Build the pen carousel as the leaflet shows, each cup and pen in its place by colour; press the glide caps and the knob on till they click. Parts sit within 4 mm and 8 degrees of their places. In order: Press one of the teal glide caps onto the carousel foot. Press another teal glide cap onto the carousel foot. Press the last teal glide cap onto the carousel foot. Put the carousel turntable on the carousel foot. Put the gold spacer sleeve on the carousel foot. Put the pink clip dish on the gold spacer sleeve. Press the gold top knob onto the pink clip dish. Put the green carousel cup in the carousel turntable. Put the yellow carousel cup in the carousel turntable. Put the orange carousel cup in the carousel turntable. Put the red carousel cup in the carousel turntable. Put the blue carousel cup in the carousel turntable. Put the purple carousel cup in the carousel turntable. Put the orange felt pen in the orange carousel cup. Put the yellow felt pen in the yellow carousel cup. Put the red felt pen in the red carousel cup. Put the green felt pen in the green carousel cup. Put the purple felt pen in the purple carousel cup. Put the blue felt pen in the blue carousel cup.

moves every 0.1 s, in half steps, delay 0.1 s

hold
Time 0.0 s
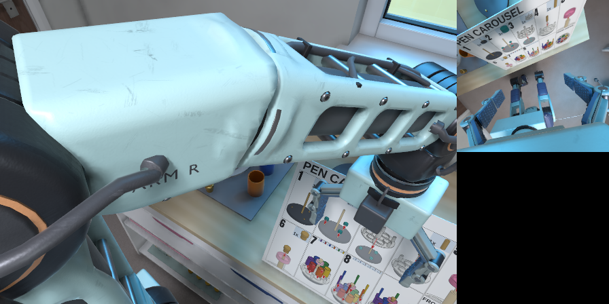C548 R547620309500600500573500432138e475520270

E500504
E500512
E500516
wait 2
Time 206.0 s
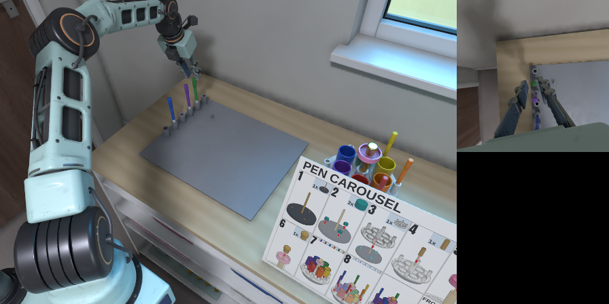C548 R463663488515594531591500458027e425573387

R500518500e495512503
R500508500500500500500e498504501
hold
R500500500
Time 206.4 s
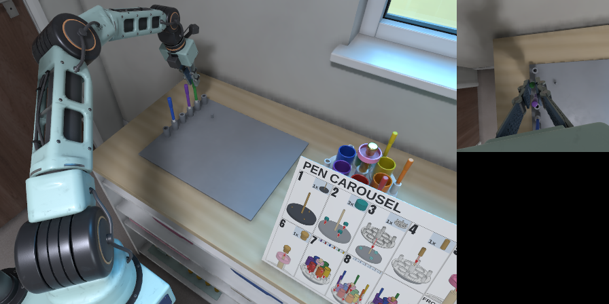C548 R463668488514594531591500458013e425576388

hold
hold
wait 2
R500474500
R500444500
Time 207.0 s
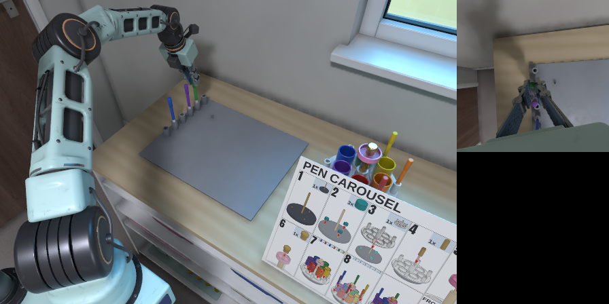C548 R463668488514594531591500458012e425576388

R501416497
R503402498500502500500
R513396494500504500500
R523400487500504500500
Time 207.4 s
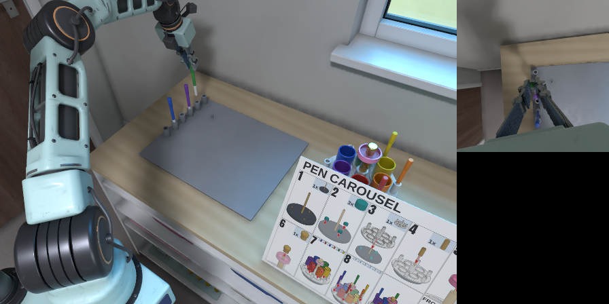C548 R464649488514594531591500458012e425569385

R542410476498506501500
R558422468498506501500e521466481
R577444460500506500500e521468481
R585464454500506500500
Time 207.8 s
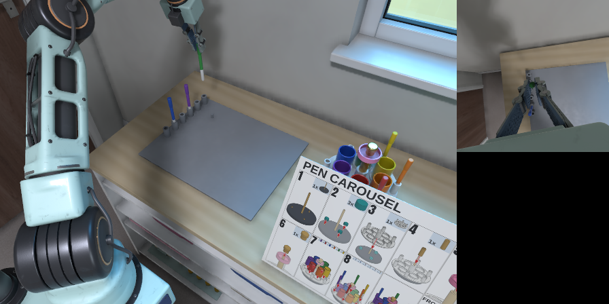C548 R474631482515594531589501454012e429560381

R590484451499508498500
R593498449499508498500
R592508447500508500500
R592512447500508500500
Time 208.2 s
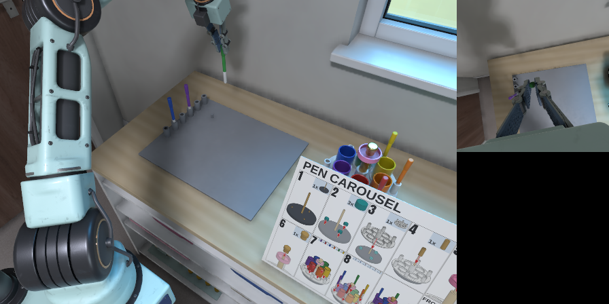C548 R493628472517594530586500450012e435554376

R592514447499508498500
R593514449499508498500e535496498
R592514450498508501500e538500499
R592514450500508500500e542502498
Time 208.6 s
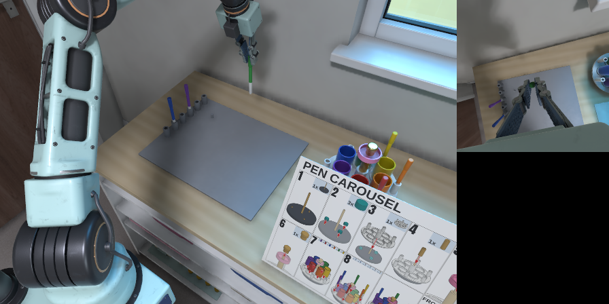C548 R514630460519594529583500445012e443551374

R593514449499508498500e543502495
R590512448499508498500e545504496
R592512450500508500500e548506496
R592514450500508500500e551510497
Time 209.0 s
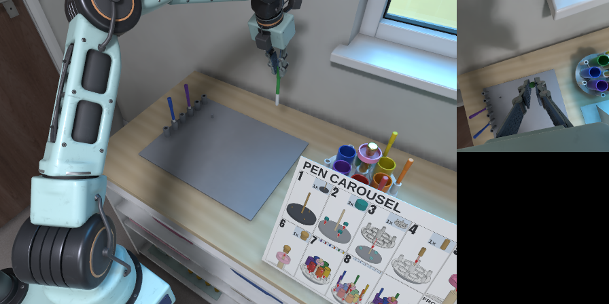C548 R534633449521594527580500440012e453552373

R592514450502508499500e552512494
R592514447501508497500e554514494
R592512447499506498500e556518493
R592512450500506500500e560522493
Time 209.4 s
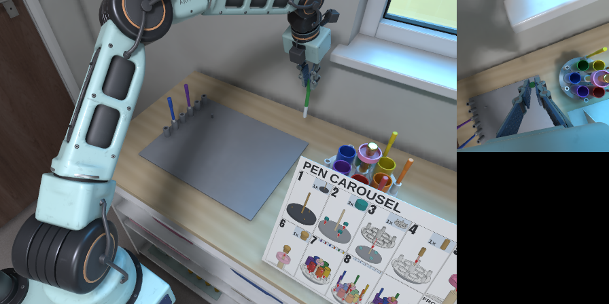C548 R556637436522594526576500435012e468556372

R593514449500506500500e564526490
R592516450500506500500e564530488
R587518450502506499500e563532486
R582524454502506499500
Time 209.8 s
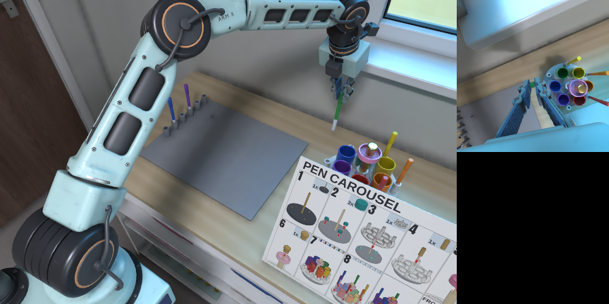C548 R574640427523594525573500432012e479560370

R563530464
R537532480
R514520493499502498500
hold
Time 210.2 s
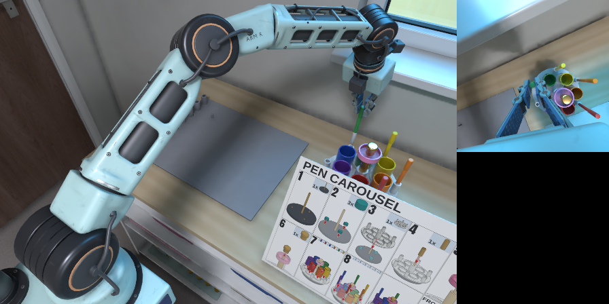C548 R585646420524594525572500430012e489567367

hold
hold
hold
R502500499502500503500
R501502497503500505500
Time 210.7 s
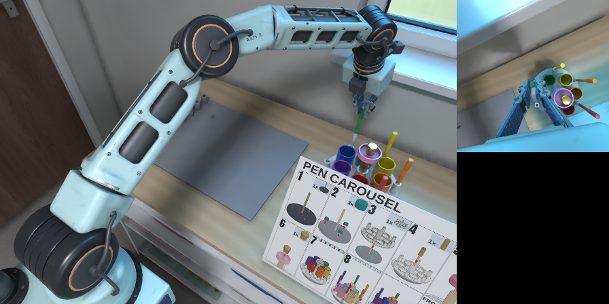C548 R585646420524594524571500430012e489568367

hold
R502500499
hold
hold
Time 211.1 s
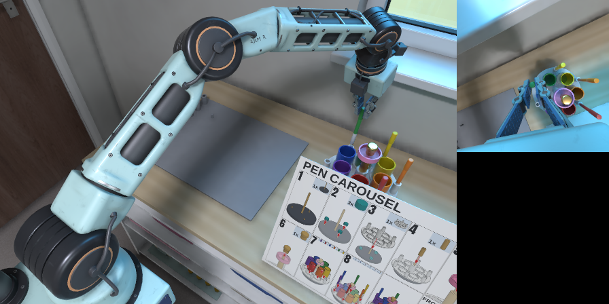C548 R585646420522594526571502430012e491568367

R500508500
R500514500
R500516500
R500514500
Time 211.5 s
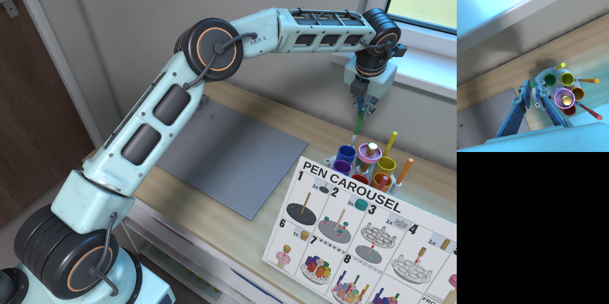C548 R586648420522594525571502430012e491569367

R500514500
R500520500
R500532500
R500542500
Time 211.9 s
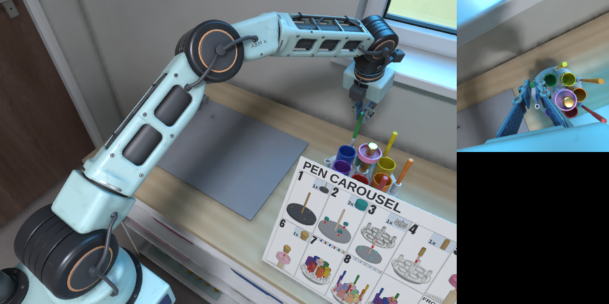C548 R586651420522594525571502430012e491570367

R500540500
R500530500
R498516501
hold
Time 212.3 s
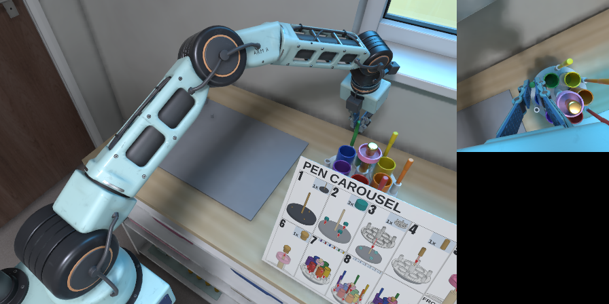C548 R586659420522594525571502430012e492572368

hold
R500502500
hold
hold
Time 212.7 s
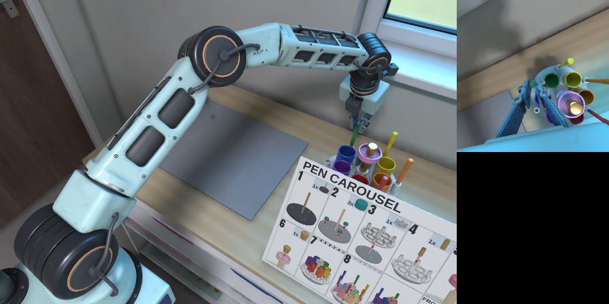C548 R586660420522594525571502430012e492572368

hold
hold
hold
hold
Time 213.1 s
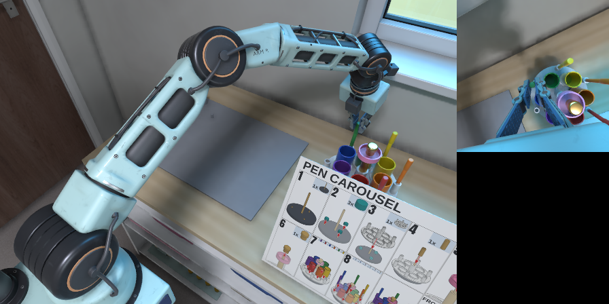C548 R586660420522594525571502430012e492572368

R500502500501500502510
R500502500501500502507
hold
hold
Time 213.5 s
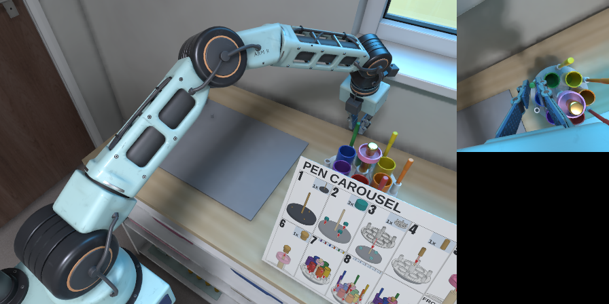C548 R586660420522594526571503430022e492572368

R500484500
R500458500
R498430501500498500500
R497410502500496500500
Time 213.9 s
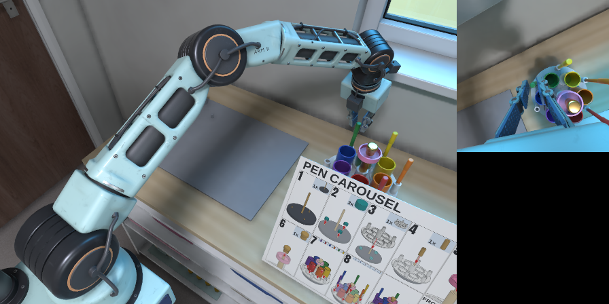C548 R586656420522594526571503430019e492571367

R491398504500494500500e489472491
R480396509498492501500
R460408520498492501500
R441424528498492501500
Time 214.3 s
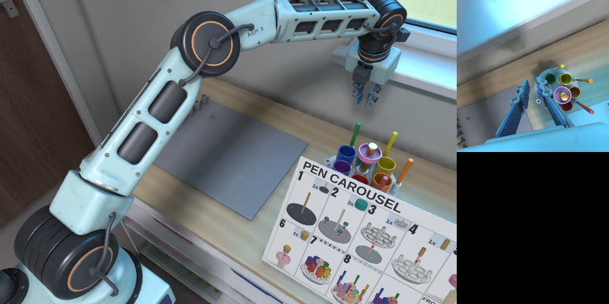C548 R583635421521594527574503433019e489564365

R423446536497490499500
R410472542497490499500
R407498544498490501500
R407514544498490501500
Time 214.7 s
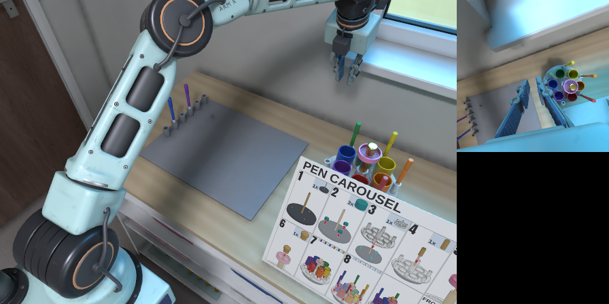C548 R568623428519594527579502438019e478555366

R405524545497490502500e438482516
R405528545497488502500e441488516
R408530543498488501500e447490512
R410530542498488501500e451492509
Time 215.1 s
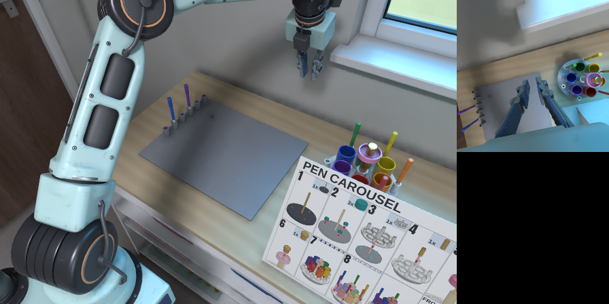C548 R547627438516595527583501445019e465550369

R406530543498488501503e451496509
R407532544498490501500
R407532544497490502500
R407530544497488502500
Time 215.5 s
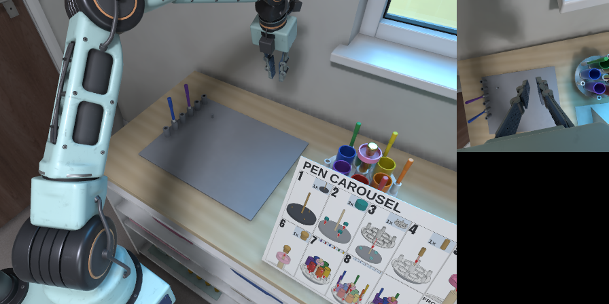C548 R527634447514595527588501452019e454549371

R407530544498488501504
R408530543500488500500
R407530544497488499500
R407530544497490499500e455518519
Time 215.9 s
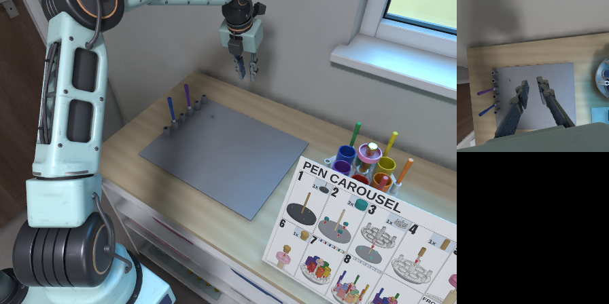C548 R507641457511596527591501460024e445550373

R408530543498490501500e456520518
R407530541498490501500
R407530544498490501500
R407530544500490500500
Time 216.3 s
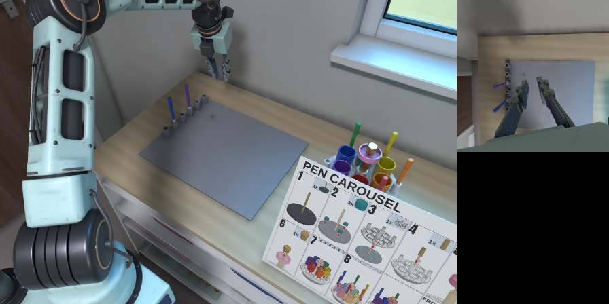C548 R487647466509596525594500467024e436555377

R407530544500492500500
R408530543500492500500
R419526538500494500500
R440520529500496500500e475528512
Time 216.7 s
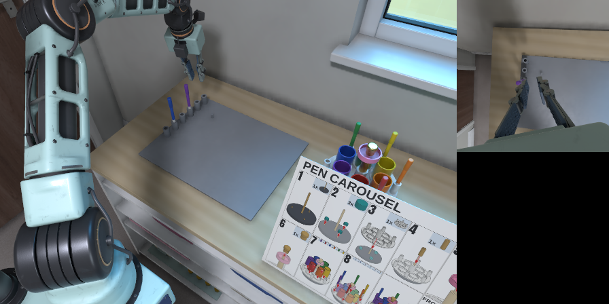C548 R466654476507597525596500473024e429561381

R462512519e484520508
R484506508501498502500e493508505
hold
R502498499
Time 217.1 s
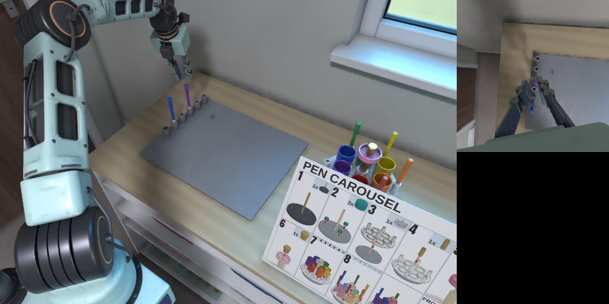C548 R457657480507597525597500475024e425565383

hold
R500516500
R502544499
R502558499
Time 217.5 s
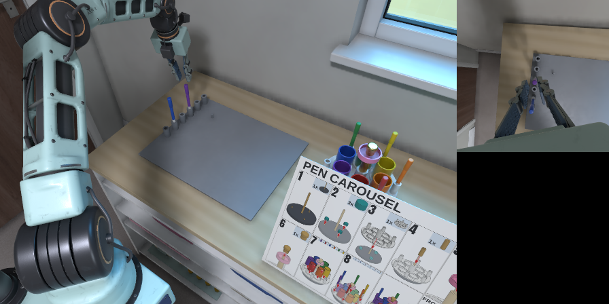C548 R457658480506596526597500475024e425565383

R500548500
R498528501500500500485
R500514500
hold
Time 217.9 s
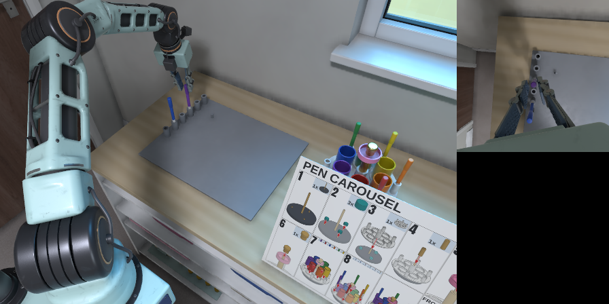C548 R457668480506597525597500475024e425569385

hold
hold
hold
hold
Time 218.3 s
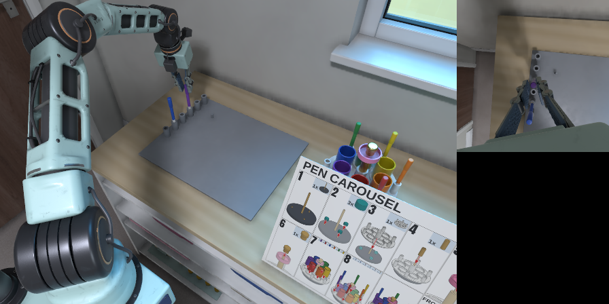C548 R457668480506597525597500475014e425569385

hold
hold
R500474500
R499444498
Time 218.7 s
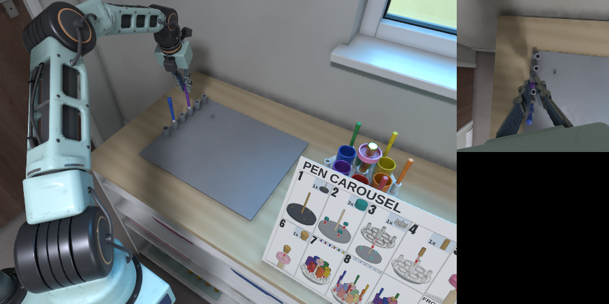C548 R457668480506597525597500475012e425569385

R499416498
R502400499500502500500
R507396495500506500500e499470481
R512396489500510500500
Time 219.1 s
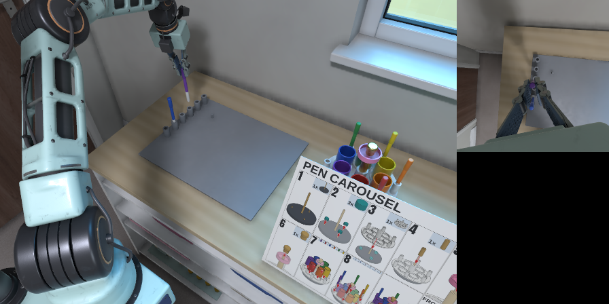C548 R458649480507596525597500474012e426563381

R521402478498510501500
R536408468498510501500
R553426454500512500500
R565446443500512500500
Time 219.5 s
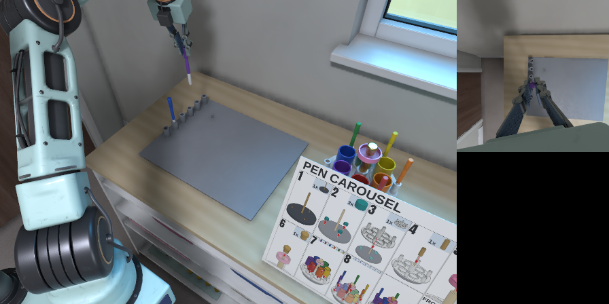C548 R464628474508597525594501467012e427555376

R574468435499512498500
R579488432497514499500e511466470
R579504432498514501500e511472473
R578512433500514500500
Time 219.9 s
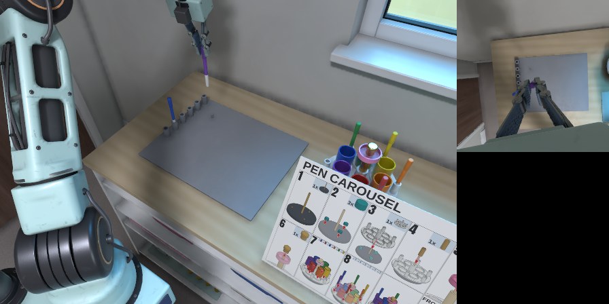C548 R480622460511597524591500458012e430545368

R580516429499514498500
R578516430499514498500
R579518432499516498500
R581518430498516501500e521490488
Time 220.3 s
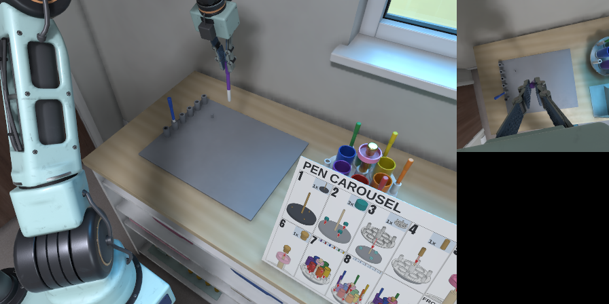C548 R497626445514596523585500448012e434540362

R578516430498514501500
R578518430500514500500
R580518429499516498500
R579518432499516498500
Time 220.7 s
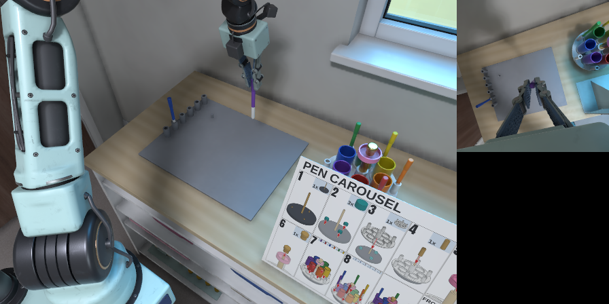C548 R514630429515597521579501439012e440537359

R579518432499514498500e530502499
R580516429500514500500e532504500
R578518430500514500500
R578516430500514500500
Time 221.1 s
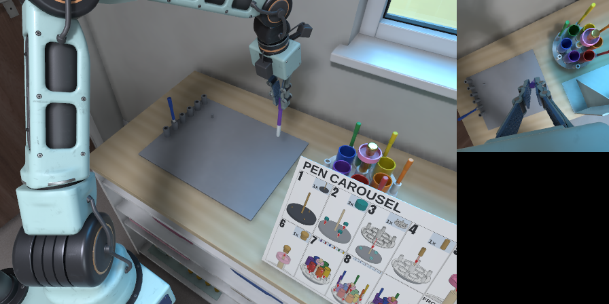C548 R534634412518597519571501430012e449537358

R578518430499512498500
R578518430499512498500
R579518432500512500500
R579518432500512500500e551518504
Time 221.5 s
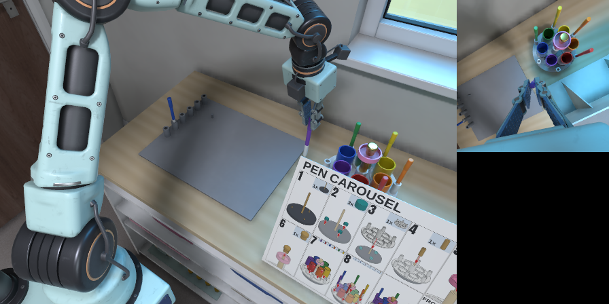C548 R548637399519597517565500424012e457538358

R578522433499510498500e552522506
R573528436499510498500e553522503
R551532453e542518501
R530532473500504500500e528516502
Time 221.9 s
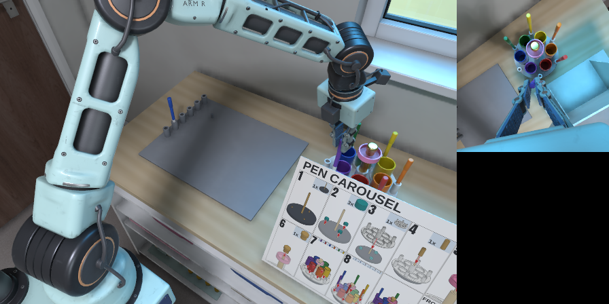C548 R565643385521597515559500419012e469543358

R512522489
hold
hold
hold
